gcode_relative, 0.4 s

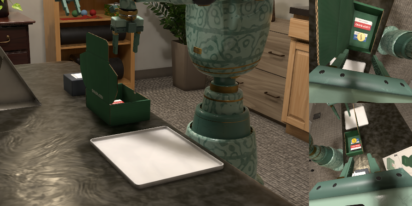R 587 -300 1043, 0 70 -72, 100 0 1, 40. L 512 57 946, 1 -13 -99, -100 0 -1, 70. Base. Camera 1227 1575 1294, -46 -83 -31, -88 48 3

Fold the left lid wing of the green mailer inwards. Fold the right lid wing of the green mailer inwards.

T1 G91 G1 X-0.1 Y32.0 Z-76.1 A0.1 B0.3 C0.1 S40.0
T2 G91 G1 X3.4 Y83.7 Z-24.2 A-14.5 B0.0 C0.0 S69.6
